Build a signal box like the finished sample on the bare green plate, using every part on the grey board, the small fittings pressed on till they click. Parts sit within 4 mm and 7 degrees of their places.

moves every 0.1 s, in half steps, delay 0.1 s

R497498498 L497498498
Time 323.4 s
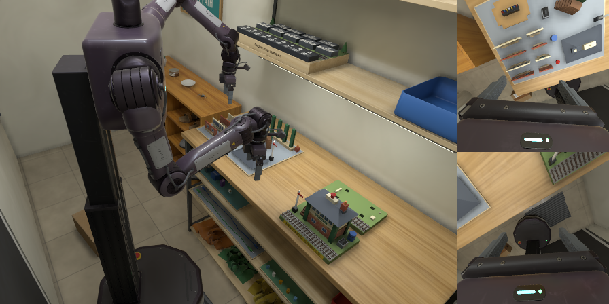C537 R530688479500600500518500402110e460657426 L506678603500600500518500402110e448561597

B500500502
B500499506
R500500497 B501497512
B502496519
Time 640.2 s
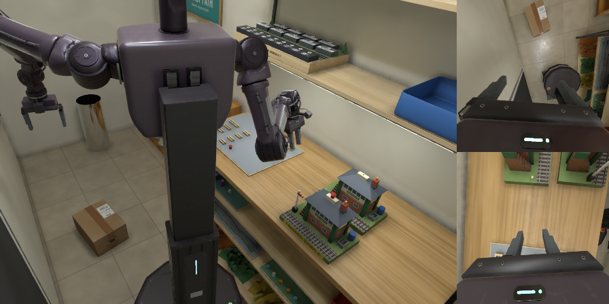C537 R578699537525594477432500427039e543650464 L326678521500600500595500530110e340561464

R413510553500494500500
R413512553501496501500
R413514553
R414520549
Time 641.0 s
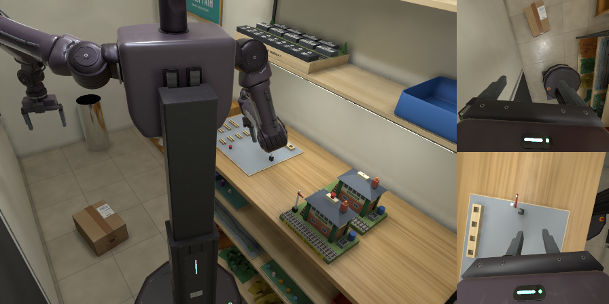C537 R537711561527594478435500424039e542655486 L326678521500600500595500530110e339561464

R419542545
R423542543
R432538538
R445530529
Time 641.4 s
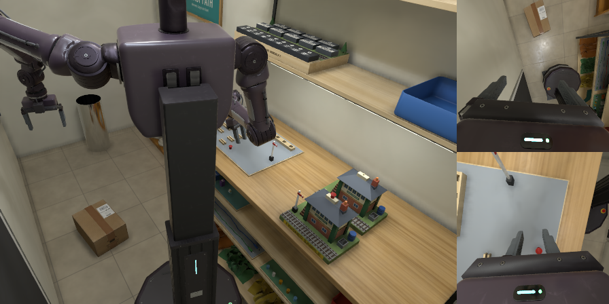C537 R521720570527594478435500424039e532656499 L326679521500600500595500530110e339561464

R464520520
R478514512
R488512505
R497508500
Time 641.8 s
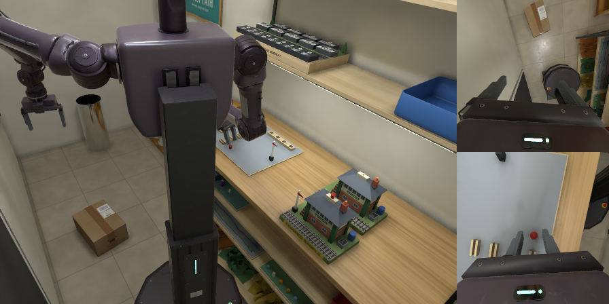C537 R513724574526594478436500424039e528656503 L326679521500600500595500530110e339561463

hold
hold
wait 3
R504500499
hold
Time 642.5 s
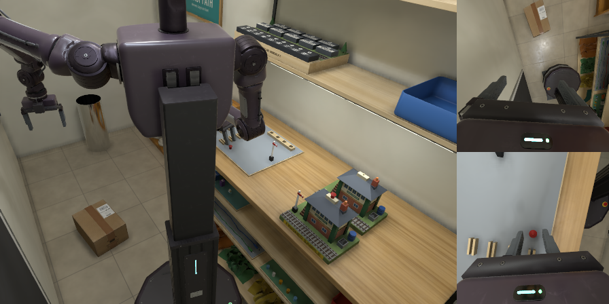C537 R513725574526594478436500424039e527656503 L326679521500600500595500530110e339561464

hold
hold
R501510499
R501522499
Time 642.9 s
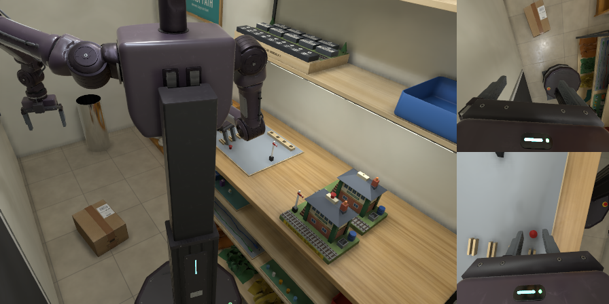C537 R513726574526594478435500424039e527656503 L326679521500600500595500530110e339561464

R501528499
R501528499
R501520499
R501512499500500500500
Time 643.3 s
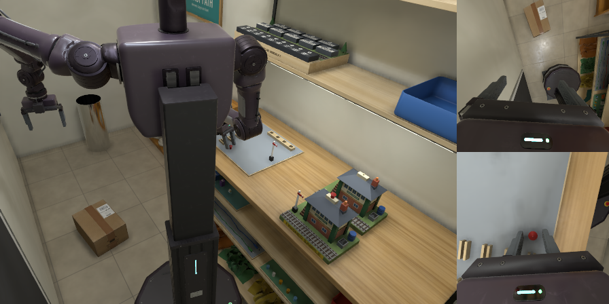C537 R513732574526594478435500424039e525656503 L326679521500600500595500530110e339561464

hold
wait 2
R504500499500500500460
hold
hold
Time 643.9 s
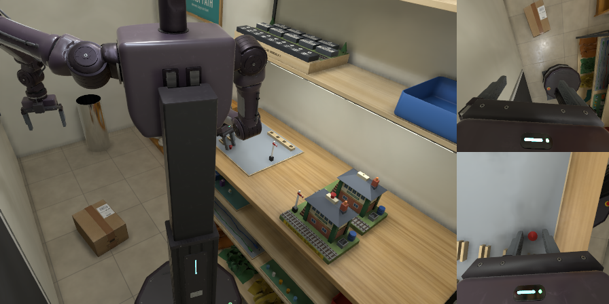C537 R513733574526594478435500424039e524656504 L326679521500600500595500530110e339561464

R501498499
hold
hold
R507492493
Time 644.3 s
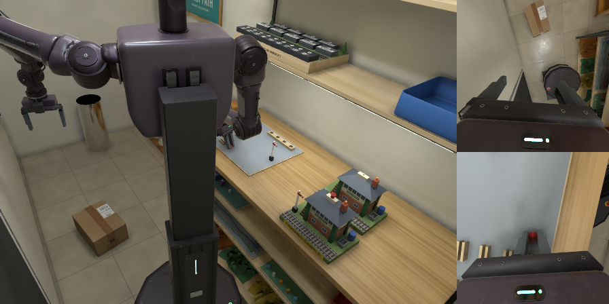C537 R513732574526594478435500424018e524656504 L326679521500600500595500530110e339561464

R518482487
R534474472
R556472454
R573472441
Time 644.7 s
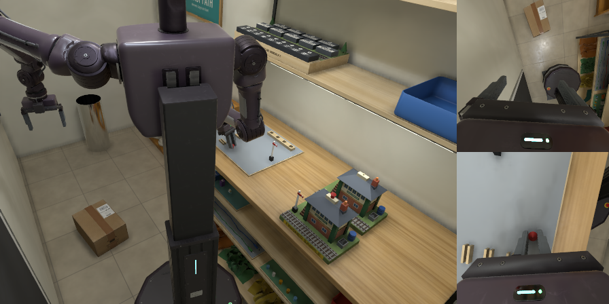C537 R518728570526594478436500424018e531657496 L326679521500600500595500530110e339561464

R581472434
R584472434
R585472436e527490426
R585472436497504500500
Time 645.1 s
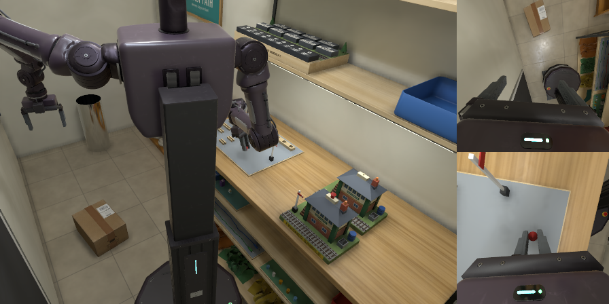C537 R536722556526594478436500424018e540655479 L326678521500600500595500530110e339561464

R585472436499512501500
R585470436500518500500
R585470436499522499500
R586470437499524499500
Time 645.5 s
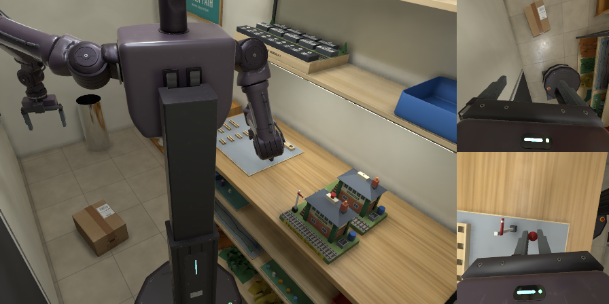C537 R555715542523594475428500431018e540652465 L326678521500600500595500530110e339561464

R585472439500522500500
R585472439500522500500
R585470439499522499500
R586470440499522499500
